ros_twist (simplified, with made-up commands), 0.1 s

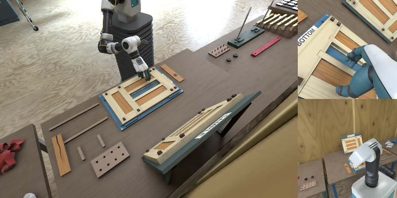R 497 -412 889, 1 2 -100, 96 -28 0, 56, tips 15 9 125, 23 86 126, 6 75 123, -10 40 66, -21 39 59. Base. Camera 1002 -924 1560, -42 45 -79, 77 63 -6

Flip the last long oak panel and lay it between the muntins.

twist: {linear: {x: 0.000, y: 0.000, z: 0.000}, angular: {x: 0.00, y: 0.00, z: 0.00}}
gripper: {position: 0.066}
thumb: {thumb_x: -0.001, thumb_y: -0.044, thumb_z: -0.007}
index: {index_x: -0.024, index_y: 0.034, index_z: -0.006}
middle: {middle_x: 0.007, middle_y: -0.058, middle_z: -0.166}
ring: {ring_x: 0.000, ring_y: 0.000, ring_z: 0.000}
little: {little_x: 0.000, little_y: 0.000, little_z: 0.000}
cmd_vel: {linear: {x: 0.000, y: 0.000}, angular: {z: 0.00}}
